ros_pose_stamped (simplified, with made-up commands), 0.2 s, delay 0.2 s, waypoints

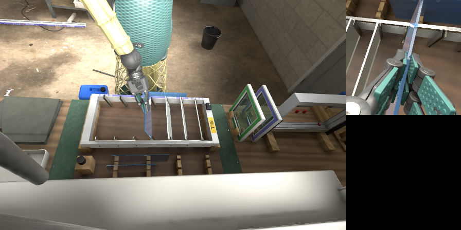R 621 72 954, 51 32 -80, 5 -94 -34, 5. Base. Camera 1126 93 1648, -56 13 -82, 2 99 15
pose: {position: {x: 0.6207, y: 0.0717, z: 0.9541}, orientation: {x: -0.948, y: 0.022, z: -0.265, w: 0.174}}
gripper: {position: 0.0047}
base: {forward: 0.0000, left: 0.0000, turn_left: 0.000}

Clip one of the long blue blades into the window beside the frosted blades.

pose: {position: {x: 0.6237, y: 0.0784, z: 0.9387}, orientation: {x: -0.949, y: 0.017, z: -0.263, w: 0.173}}
gripper: {position: 0.0000}
base: {forward: 0.0003, left: 0.0000, turn_left: 0.000}
